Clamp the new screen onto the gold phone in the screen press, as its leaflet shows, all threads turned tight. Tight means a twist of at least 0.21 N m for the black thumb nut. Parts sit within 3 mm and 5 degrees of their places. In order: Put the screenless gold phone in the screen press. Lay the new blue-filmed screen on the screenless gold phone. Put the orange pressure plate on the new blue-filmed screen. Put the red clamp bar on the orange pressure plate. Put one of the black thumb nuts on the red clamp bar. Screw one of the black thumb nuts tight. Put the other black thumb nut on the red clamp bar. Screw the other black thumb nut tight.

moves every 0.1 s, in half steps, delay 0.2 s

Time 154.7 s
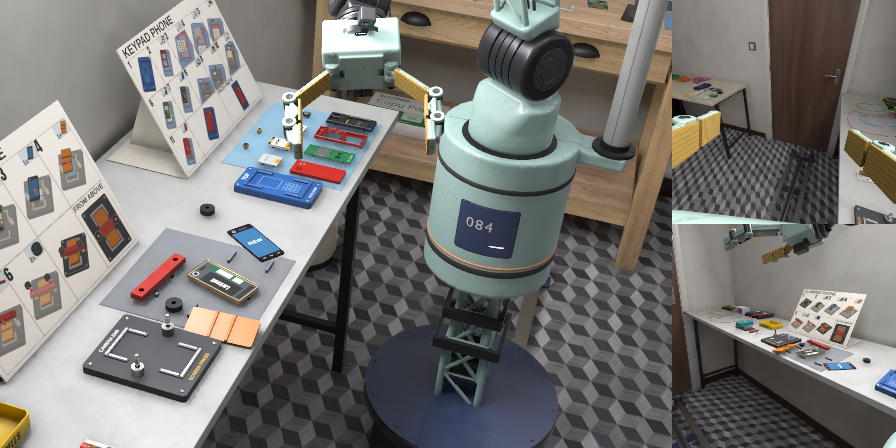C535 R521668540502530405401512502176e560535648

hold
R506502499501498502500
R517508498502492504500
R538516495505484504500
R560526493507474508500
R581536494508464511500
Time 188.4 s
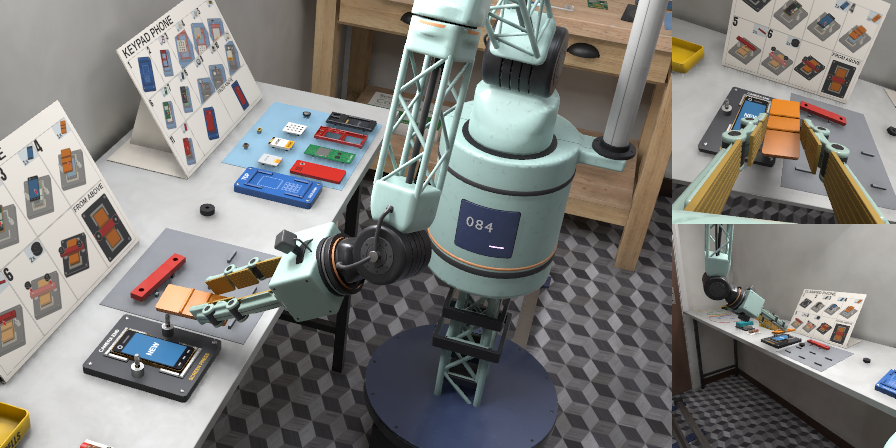C535 R463740540424556532531488594053e550589562

R464540476489498508500
R481538485
R494528494
R502514499498498501500
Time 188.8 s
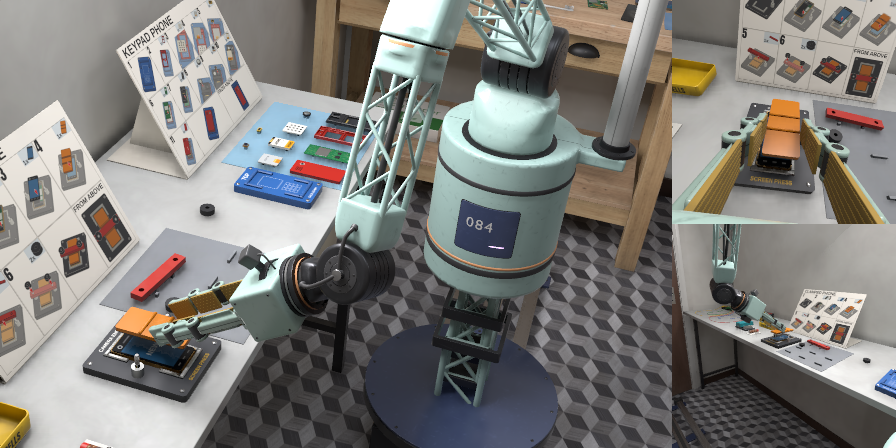C535 R452747533421555528533499595053e544598558

hold
hold
hold
R500508500
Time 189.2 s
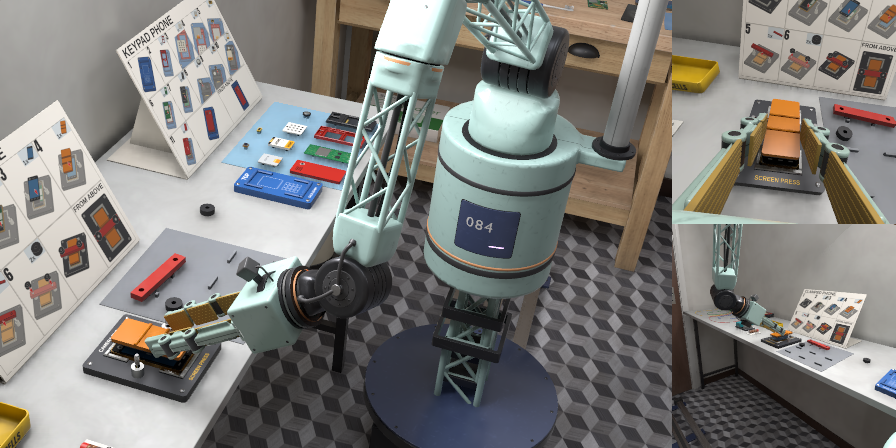C535 R452750532420554526531500595053e544599557

R500516500
R500518500
R500516500
R500512500
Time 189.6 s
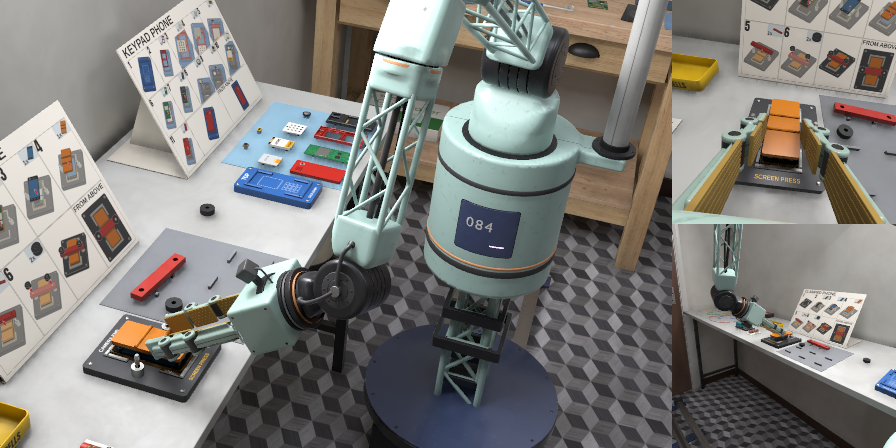C535 R452752532421555527532500595053e543601556

R500508500
R500504500
hold
R500502500500500500500
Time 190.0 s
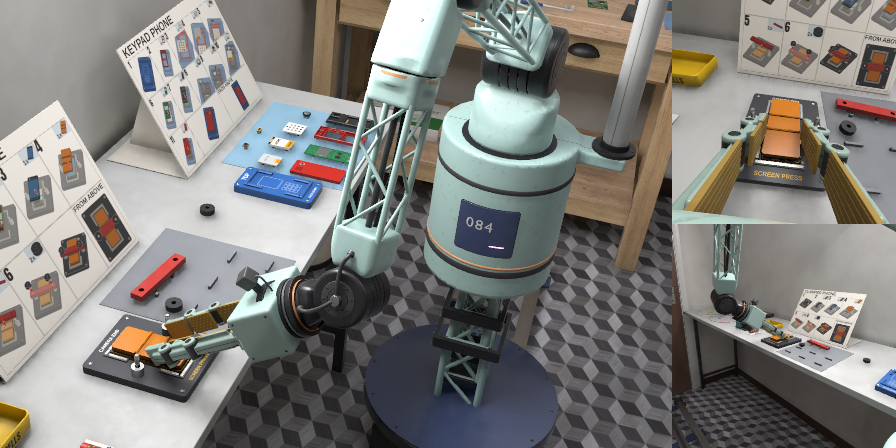C535 R452754532420554527532500595053e543602555

hold
R500500500
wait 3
R500500500500500500510
R500500500500500500507
hold
hold
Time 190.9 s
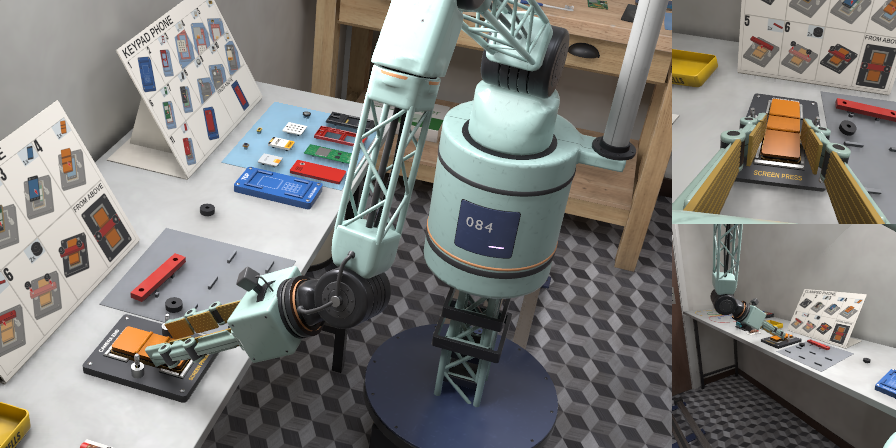C535 R452754532420554527532500595063e543602555

hold
R502488499
R506474499
R506462519500502500500
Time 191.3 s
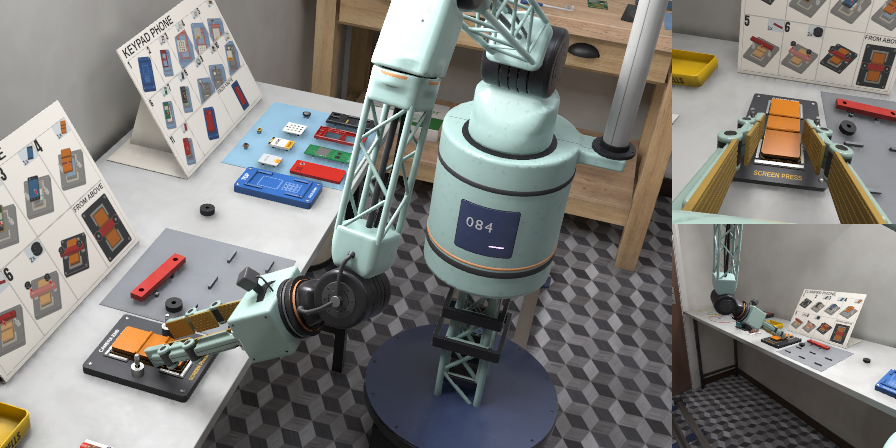C535 R452753532420554527532500595060e543602556

R503458546500504500540
R492466577502506499540
R484478600502510499540
R477494613502512499540
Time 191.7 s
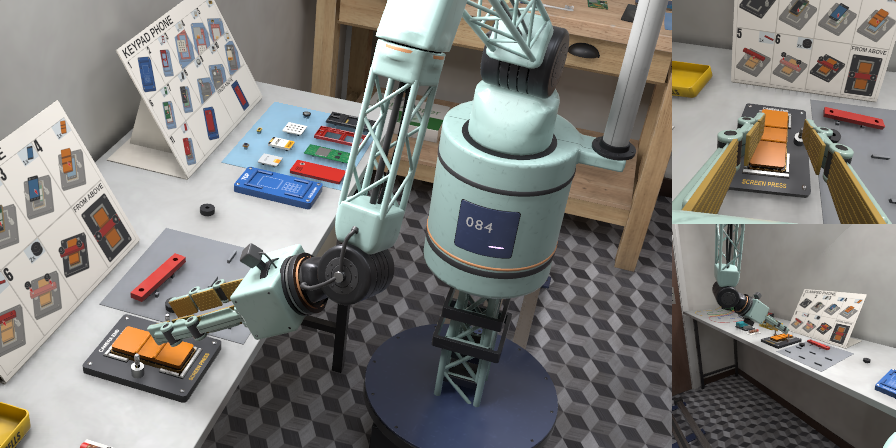C535 R452745542421554528533500594060e543593562

R479500616504512498540
R478506610504512498540
R477512604502512499540
R475524589502510499538
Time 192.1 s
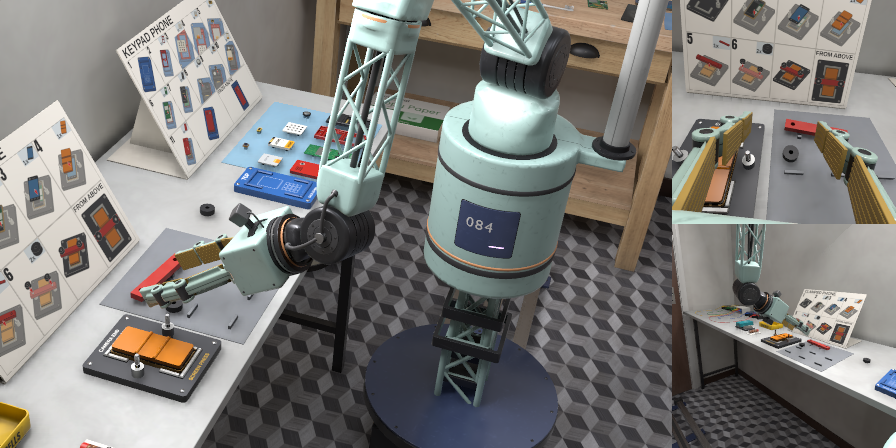C535 R447745566424555534540499592113e535588572

R478530569503508501500
R485530544
R491524521
R497514506502502499500
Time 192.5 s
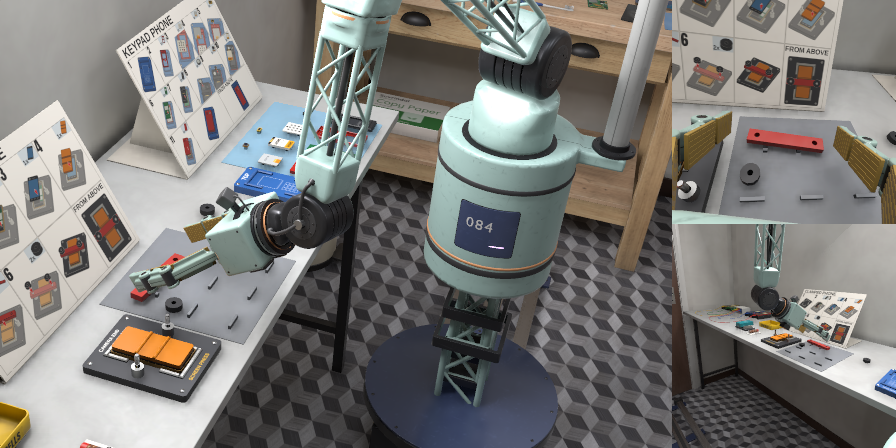C535 R442750582425555538544499590151e526591576

hold
hold
R496510502498500501500
R493520504
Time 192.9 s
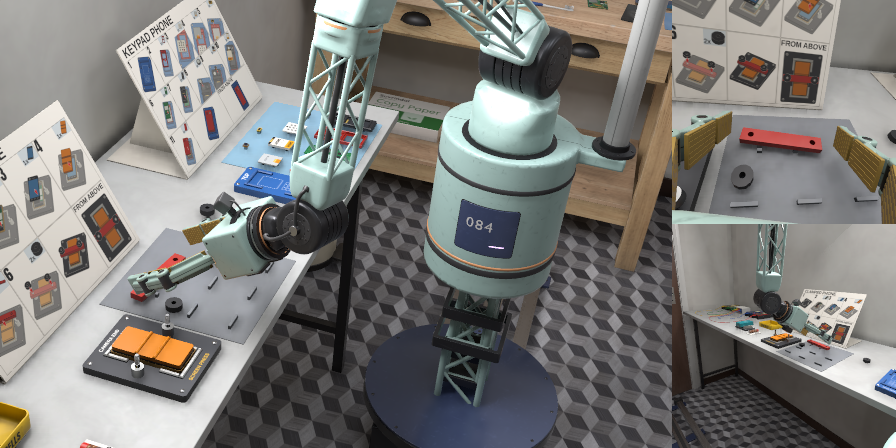C535 R442752583426555539545498589151e525592575

R491526505498498501500
R494526506498498501500
R496524505
R498518501
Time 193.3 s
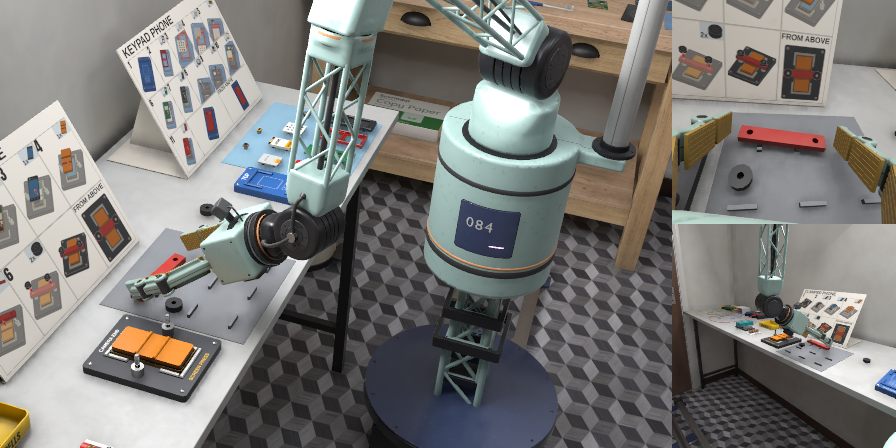C535 R440757584425555537545500590151e521596574

hold
hold
R500500500
R500500500500500500480
